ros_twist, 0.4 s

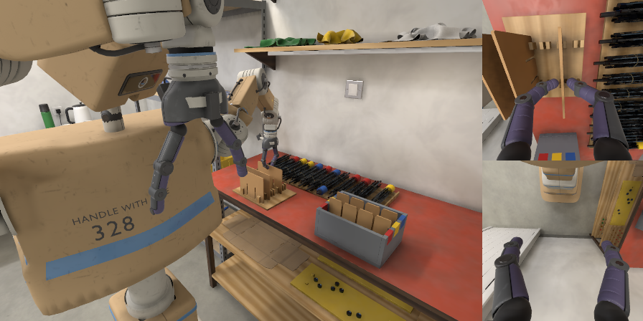R 282 33 1269, 0 0 -100, 0 100 0, 126, tips 0 -74 146, 0 74 147. L -201 710 932, -2 0 -100, 3 100 0, 12, tips 0 15 146, 0 -14 146. Base. Camera 577 -154 1447, -69 61 -39, 67 74 -4

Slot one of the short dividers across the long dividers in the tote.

right_twist: {linear: {x: 0.000, y: 0.000, z: 0.000}, angular: {x: 0.00, y: 0.00, z: 0.00}}
right_gripper: {position: 0.126}
right_thumb: {thumb_x: 0.000, thumb_y: 0.000, thumb_z: 0.000}
right_index: {index_x: 0.000, index_y: 0.000, index_z: 0.000}
left_twist: {linear: {x: 0.000, y: 0.000, z: -0.004}, angular: {x: 0.00, y: 0.00, z: 0.00}}
left_gripper: {position: 0.001}
left_thumb: {thumb_x: 0.000, thumb_y: -0.017, thumb_z: 0.000}
left_index: {index_x: 0.000, index_y: 0.014, index_z: 0.000}
cmd_vel: {linear: {x: 0.000, y: 0.000}, angular: {z: 0.000}}
